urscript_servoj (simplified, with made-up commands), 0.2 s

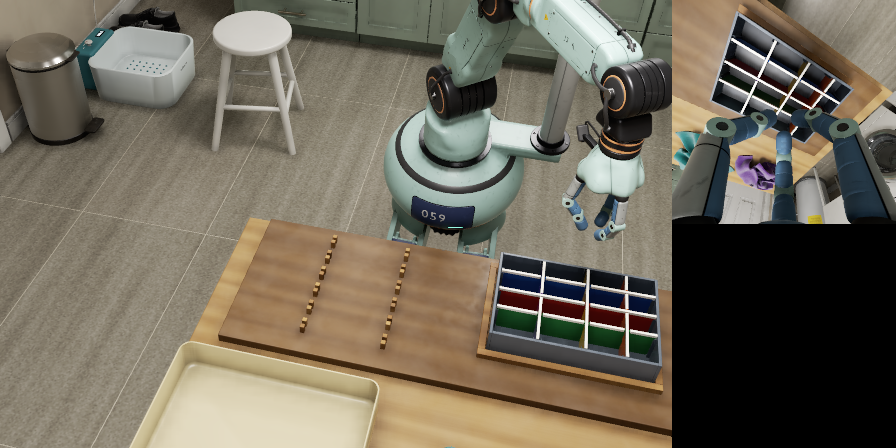R joints -35 15 69 -7 87 -56, 430 268 231, 1 0 -100, -1 100 0, 18, tips 0 -17 146, 15 9 147, -15 9 147. Torso joints 152. Base. Camera 1412 103 1085, -70 -18 -69, -26 97 1
servoj([-0.6046, 0.2600, 1.1983, -0.1172, 1.5115, -0.9803])
rq_move(222)
set_thumb([0.000, -0.017, 0.146])
set_index([0.015, 0.009, 0.147])
set_middle([-0.015, 0.009, 0.147])
set_torso([0.152])
set_base([0.000, 0.000, 0.0000])

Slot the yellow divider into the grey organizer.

servoj([-0.6045, 0.2590, 1.1901, -0.1171, 1.5257, -0.9812])
set_thumb([0.000, -0.018, 0.146])
set_index([0.015, 0.009, 0.146])
